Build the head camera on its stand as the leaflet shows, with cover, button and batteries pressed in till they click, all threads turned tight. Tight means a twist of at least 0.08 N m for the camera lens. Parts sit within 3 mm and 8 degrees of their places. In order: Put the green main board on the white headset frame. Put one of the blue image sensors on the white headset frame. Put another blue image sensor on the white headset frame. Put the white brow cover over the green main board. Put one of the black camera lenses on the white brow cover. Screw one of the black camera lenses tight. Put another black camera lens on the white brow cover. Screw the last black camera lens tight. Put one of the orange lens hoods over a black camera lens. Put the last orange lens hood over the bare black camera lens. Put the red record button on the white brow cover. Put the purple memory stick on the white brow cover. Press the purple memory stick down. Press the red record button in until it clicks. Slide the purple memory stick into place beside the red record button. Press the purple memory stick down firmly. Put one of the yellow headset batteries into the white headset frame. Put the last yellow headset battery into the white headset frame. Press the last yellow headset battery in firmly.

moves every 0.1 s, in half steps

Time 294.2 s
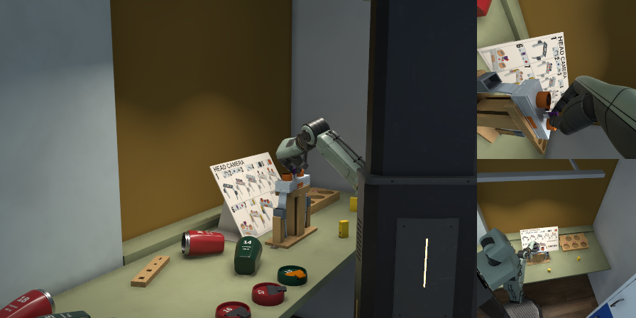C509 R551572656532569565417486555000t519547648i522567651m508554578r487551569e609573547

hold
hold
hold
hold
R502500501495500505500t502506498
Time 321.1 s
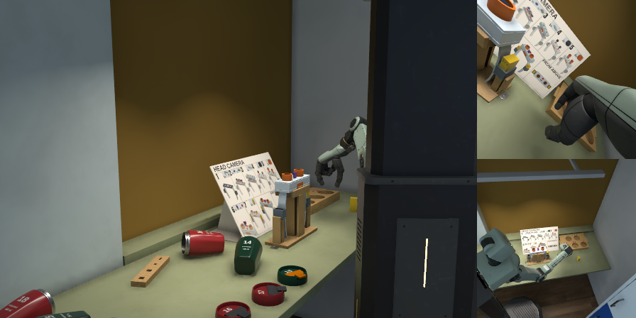C509 R593595711508598518413498550026t520525649i520587650m508552590r486549580e609558606

R562522561532494482500
R562522561532494482500
R564524561534494483500
R566526562534494483500
R565530564532494484500
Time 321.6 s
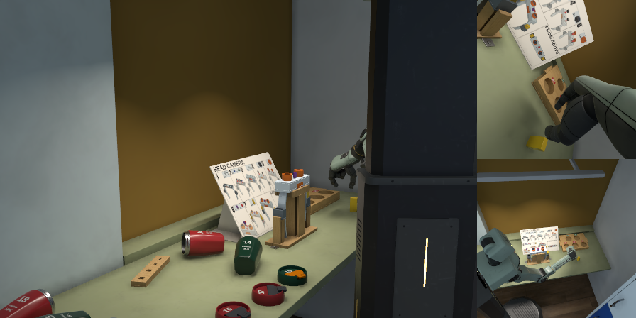C509 R612601729521586546410498544026t520525649i520587650m508552590r486549580e613557608

R565532564531494486500
R559534558529496487500
R551536549524496490500
R533538532517498492500
R518536516512500495500
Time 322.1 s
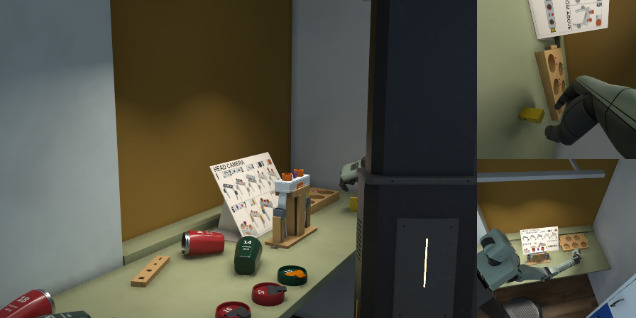C509 R625611743527573563409498540026t520525649i520587650m508552590r486549580e619551615

R505522504
R500506500
hold
hold
hold
R498508501
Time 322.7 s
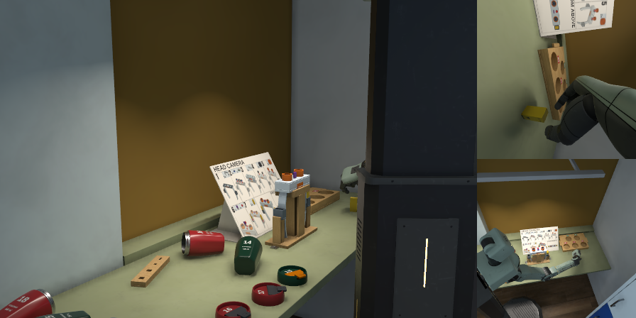C509 R625612743527572564409498540026t520525649i520587650m508552590r486549580e619551616

R498516501500502500500
R498520499
R500522500
R500520500
R500518500t500502500i500498500
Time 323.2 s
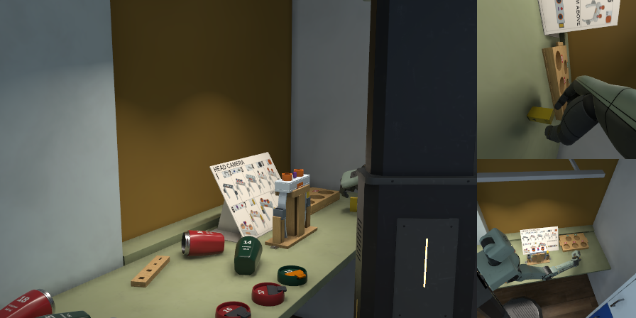C509 R625618743528572564409498541026t520525649i520587650m508552590r486549580e620549617

R500512500t500505500i500495500
R500508500i500495500
R500504500t500504500i500494500
Rt500504500i501494500
Rt500504500i501494500
